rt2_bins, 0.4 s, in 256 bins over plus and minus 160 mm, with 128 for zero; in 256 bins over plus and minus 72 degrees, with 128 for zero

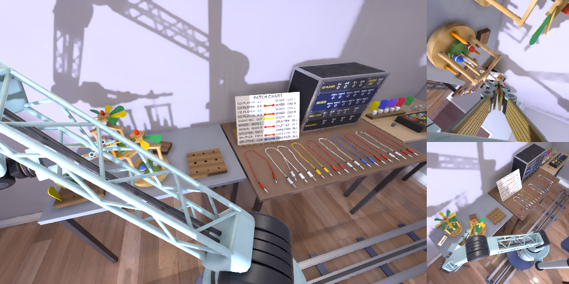R 723 -7 252, -26 -96 -11, 45 -22 87, 1. Base. Camera 33 143 722, 48 -60 -64, -78 -62 0

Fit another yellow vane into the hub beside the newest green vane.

0 123 129 128 128 128 134 255 128 128 128
